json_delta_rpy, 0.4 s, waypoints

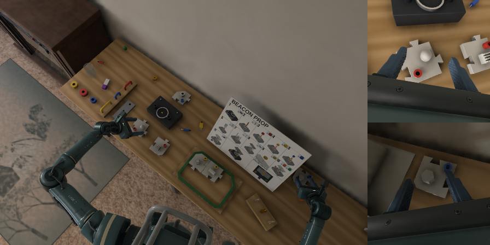R 486 -533 61, 70 7 -71, 9 -100 0, 59. L 564 328 64, 47 -53 -71, -74 -67 0, 76. Base. Camera 127 -41 1324, 38 10 -92, 24 -97 -1

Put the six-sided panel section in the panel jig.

{"right": {"position": {"x": 20.7, "y": 5.2, "z": -28.1}, "rotation": {"roll": -0.4, "pitch": -0.1, "yaw": 0.0}, "grip": 0.32}, "left": {"position": {"x": 0.1, "y": 0.0, "z": -0.1}}, "base": {"forward": 0.0, "left": 0.1, "turn_left": 0.0}}
